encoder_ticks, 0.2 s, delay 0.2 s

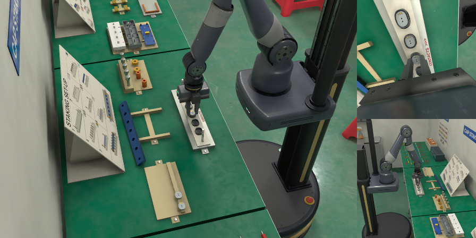R joints -2 38 119 1 22 91, 367 9 840, 1 0 -100, -100 0 -1, 20. Torso joints 526. Base. Camera 698 1082 1925, -18 -68 -71, -97 25 0
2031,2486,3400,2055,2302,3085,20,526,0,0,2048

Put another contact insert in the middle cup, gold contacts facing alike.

2030,2487,3398,2054,2302,3087,35,526,0,0,2048
